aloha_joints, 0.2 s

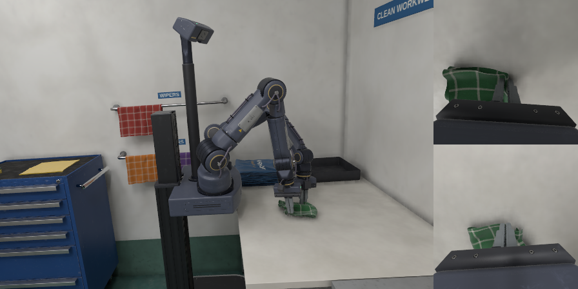R joints -22 51 -17 123 -64 8 4, 384 -130 837, 13 2 -99, -93 35 -11, 2. L joints -1 71 26 88 -59 47 -14, 473 -9 815, -3 -9 -100, 97 23 -5, 8. Torso joints 577. Base. Camera 119 -1312 1420, -3 97 -22, 100 2 -7
[-0.024, 1.234, 0.456, 1.538, -1.029, 0.815, -0.251, 0.07, -0.389, 0.883, -0.294, 2.155, -1.110, 0.132, 0.073, 0.02, 0.577, 0.000, 0.000, 0.000]

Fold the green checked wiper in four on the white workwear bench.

[-0.024, 1.240, 0.451, 1.538, -1.033, 0.808, -0.248, 0.04, -0.662, 0.968, -0.558, 2.225, -1.066, -0.077, 0.166, 0.00, 0.578, 0.000, 0.000, 0.000]
